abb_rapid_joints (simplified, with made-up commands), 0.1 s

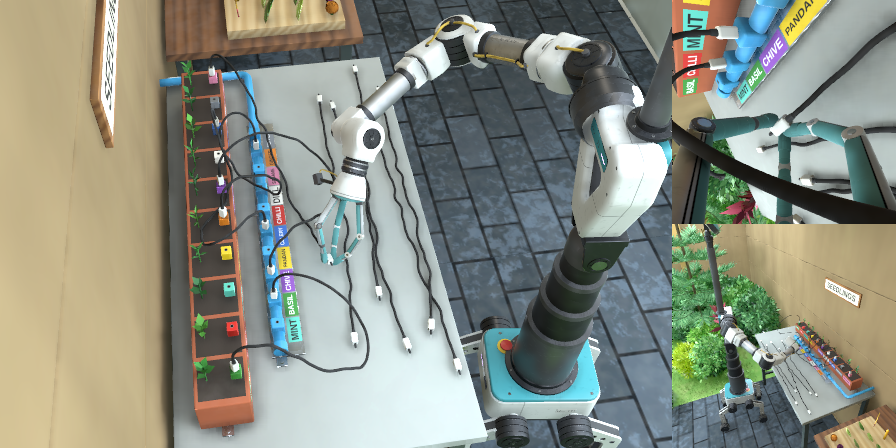R joints 62 50 -81 94 -81 38 -4, 576 -23 855, 26 67 -69, -77 -29 -57, 8, tips 0 -14 198, -2 7 194, -9 6 198. Torso joints 360. Base. Camera 568 1016 2294, 0 -62 -78, -100 0 0
MoveAbsJ [61.6,50.5,-80.7,93.8,-80.6,37.7,-4.5], v10, fine, tool0;
g_MoveTo 8.0;
Set_thumb [0.0,-13.9,198.4];
Set_index [-2.3,6.6,194.3];
Set_middle [-8.6,5.8,197.9];
Set_torso [359.6];
Set_base [0.0,0.0,0.0];

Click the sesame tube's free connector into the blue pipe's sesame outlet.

MoveAbsJ [61.7,50.4,-80.7,93.8,-80.7,37.7,-4.4], v10, fine, tool0;
g_MoveTo 21.5;
Set_thumb [0.0,11.4,189.0];
Set_index [-16.9,-9.9,184.9];
Set_middle [17.5,-9.6,184.5];
Set_base [0.0,-0.1,0.0];
